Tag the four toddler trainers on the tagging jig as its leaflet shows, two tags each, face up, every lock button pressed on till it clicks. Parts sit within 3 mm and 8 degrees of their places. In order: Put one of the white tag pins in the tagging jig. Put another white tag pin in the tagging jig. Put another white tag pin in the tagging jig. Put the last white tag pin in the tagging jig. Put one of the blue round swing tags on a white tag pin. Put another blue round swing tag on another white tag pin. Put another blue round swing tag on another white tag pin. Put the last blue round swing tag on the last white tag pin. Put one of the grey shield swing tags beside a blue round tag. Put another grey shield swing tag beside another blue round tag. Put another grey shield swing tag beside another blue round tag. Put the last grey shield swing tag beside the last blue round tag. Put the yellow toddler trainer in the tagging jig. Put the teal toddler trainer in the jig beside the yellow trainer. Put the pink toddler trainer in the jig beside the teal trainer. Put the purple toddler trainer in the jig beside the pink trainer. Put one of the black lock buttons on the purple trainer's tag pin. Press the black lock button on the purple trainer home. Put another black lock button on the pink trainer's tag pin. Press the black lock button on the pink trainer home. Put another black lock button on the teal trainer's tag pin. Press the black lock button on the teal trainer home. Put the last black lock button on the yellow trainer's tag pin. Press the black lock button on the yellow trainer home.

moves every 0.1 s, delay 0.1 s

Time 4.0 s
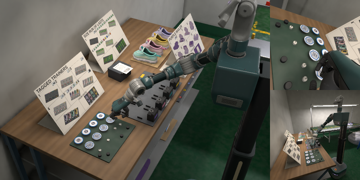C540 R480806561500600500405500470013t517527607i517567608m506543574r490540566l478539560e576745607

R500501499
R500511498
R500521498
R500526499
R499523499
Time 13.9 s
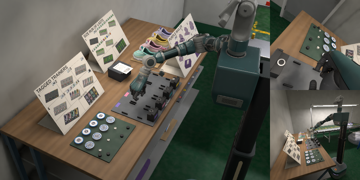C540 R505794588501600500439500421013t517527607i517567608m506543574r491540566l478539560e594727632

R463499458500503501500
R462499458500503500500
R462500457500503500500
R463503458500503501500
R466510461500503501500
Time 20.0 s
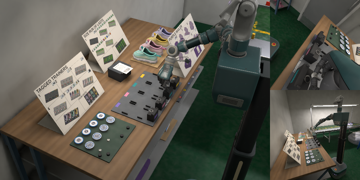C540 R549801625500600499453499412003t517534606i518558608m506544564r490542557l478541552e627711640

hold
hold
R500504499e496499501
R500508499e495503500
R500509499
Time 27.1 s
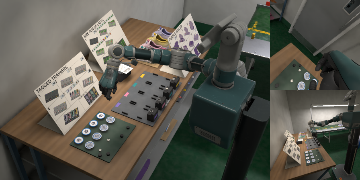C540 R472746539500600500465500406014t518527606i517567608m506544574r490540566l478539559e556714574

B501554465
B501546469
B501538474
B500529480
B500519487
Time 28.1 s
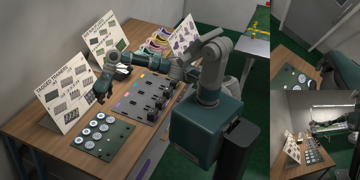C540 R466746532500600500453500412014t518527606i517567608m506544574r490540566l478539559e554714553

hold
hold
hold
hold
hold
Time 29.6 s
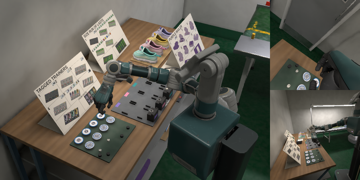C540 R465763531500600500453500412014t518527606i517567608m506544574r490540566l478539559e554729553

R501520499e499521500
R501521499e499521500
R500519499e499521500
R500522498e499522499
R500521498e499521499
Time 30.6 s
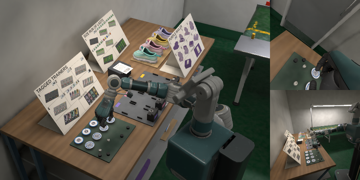C540 R465786531500600500453500412014t518527606i517567608m506544574r490540566l478539559e553752553

R501523499e499523499
R501520498e499521499
R500516498e499518500
R500512498e498516501
R500507499
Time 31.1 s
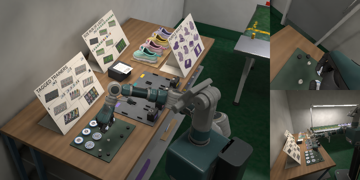C540 R465796531500600500453500412014t518527606i517567608m506544574r490540566l478539559e554763553

hold
hold
hold
hold
hold
R499496499
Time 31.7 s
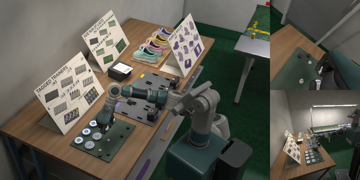C540 R465797531500600500453500412014t518527606i517567608m506544574r490540566l478539559e553765553

R498494500
R498504500
R499519499
R500526499
R500523499
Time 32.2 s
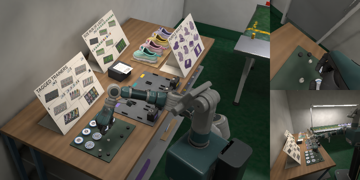C540 R465801531500600500453500412014t518527606i517567608m506544574r490540566l478539559e553766552

R500514499501500500500
hold
hold
hold
R500511499
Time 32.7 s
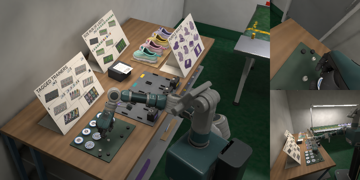C540 R465806532500600500453500412014t518527606i517567608m506544574r490540566l478539559e553769551

R500522498
R500527497
R500523498
R500520498
R500515498
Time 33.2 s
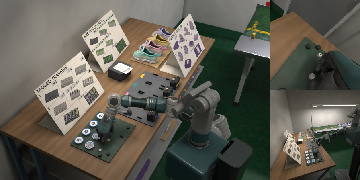C540 R465817531500600500453500412014t518527606i517567608m506544574r490540566l478539559e554773549

R500508498
hold
R501502500
hold
Rt500503500i500498501
Rt500505500i500496501
R500501500
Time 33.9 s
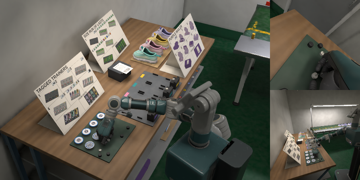C540 R464819531500600500453500412013t518527606i518566607m506544574r490540566l478539559e554775549

Ri500496501
R501501500t500502500i501496501
Ri501496500
Rt500502500i501495500
Rt500503500i500495500
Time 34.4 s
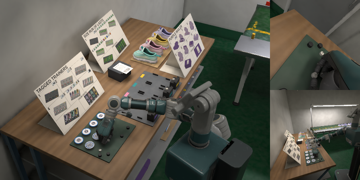C540 R464819531500600500453500412005t518532606i518560608m506544574r490540566l478539559e554775549

Rt500499500i499500500
Rt500501498i500499499m500500499r500500499
Rt501503498i501498499m500500497r500500497l501500497
hold
Ri500497499m500500497r500500497
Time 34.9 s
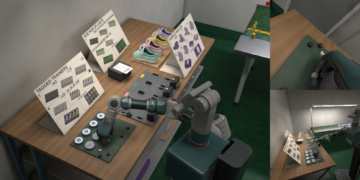C540 R464819531500600500453500412003t517533606i519559607m506544573r490540565l479539559e554775549

R501500499t500503499m500500497r500500497l500500498
R501496499i500496499m500500497l500500498
R501489499m500500497r500500497l500501498
R500477499t500502499i501497499m500500497r500501498l500501498
R501468499t500501500i501498500e498485507
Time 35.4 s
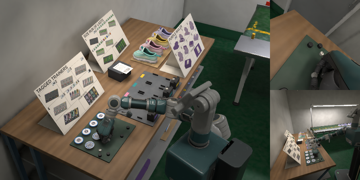C540 R465818531500600500453500412002t518534606i518558607m506544568r490540560l479539555e554774549

R505460503i500498499e501481510
R511456509m500500501r500501501l500500501e506480512
R522463519
R532475528
R538487535
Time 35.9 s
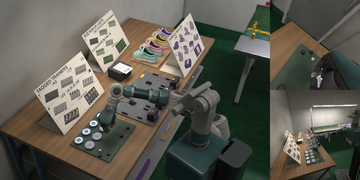C540 R469798536500600501453500412003t518533606i518559608m507544567r490542560l478540554e557766555

R539493536
R539497535
R539498535
R539499536e530493507
R540500536e529492506
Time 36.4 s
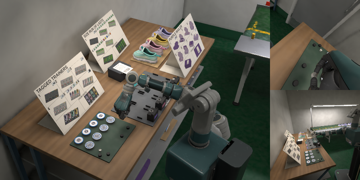C540 R489794555499600500453500412003t518533606i518559608m507544567r490542560l478540555e575764560

R540500536e526493504
R540500536e523494503
R539500536500500499500e521493502
R539499535
R539499535
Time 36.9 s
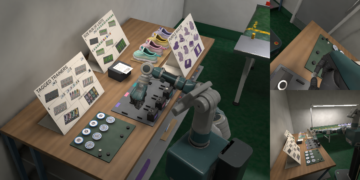C540 R510795575499600500453500412003t518533606i518559608m507544567r490542560l478540555e589760562

R539500535
R539501536
R538502535
R532506528
R524508520
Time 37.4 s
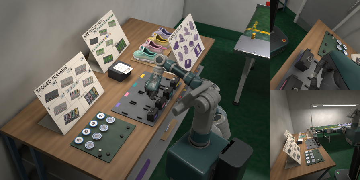C540 R530795595499600499453499412003t518533606i518559608m507544567r490542560l478540555e596757563

R513505510
hold
hold
hold
R499506498
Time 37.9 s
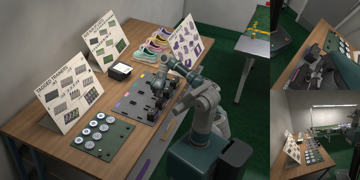C540 R537798601500600500453500412003t518533606i518559608m507544567r490542560l478540555e596757563

R498513499
R498517499
R499516498
R499512498
R500508498
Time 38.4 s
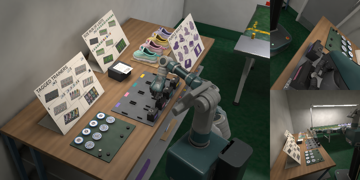C540 R536804601500600500453500412003t518533606i518559608m507544567r490542560l478540555e595759562

R500504498
hold
hold
Rt499501500i500499500
Rt500499500i500499500
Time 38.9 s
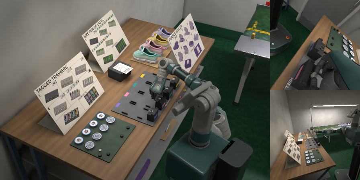C540 R536806601500600500453500412003t518533606i518558607m507544567r490542560l478540555e595760562

Ri500501500
Rt501498500i500502500
Rt500498500i499503500
R500500498t500497500i499504500
Rt500497500i499505500
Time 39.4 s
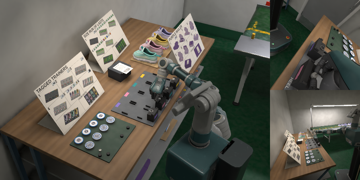C540 R536806601500600500453500412006t518531606i518560607m507544567r490542560l478540555e595760562

hold
Ri499503501
Rm500500503r500500502l500500502
Rm500500505r500498503l501499503
Rm500500505r500499504l501498503
Rm500500504r500499503l501499503
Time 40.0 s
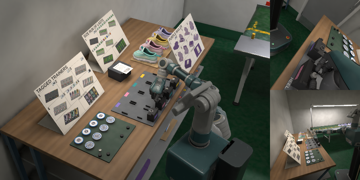C540 R536806601500600500453500412011t518528606i517565608m507544570r490541562l478540556e595760562

Rl500500502
Rr500500502
R500493498t500498500i500502500e499494502
R500481498
R493475491t499499500
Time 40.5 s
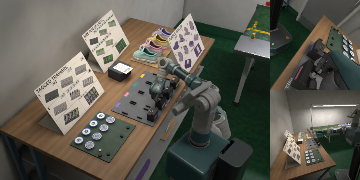C540 R536805601500600500453500412013t518527606i517566608m507544574r491540566l479539559e596759562

R481477478
R470485467
R464492461
R463498459
R463499459e489507499
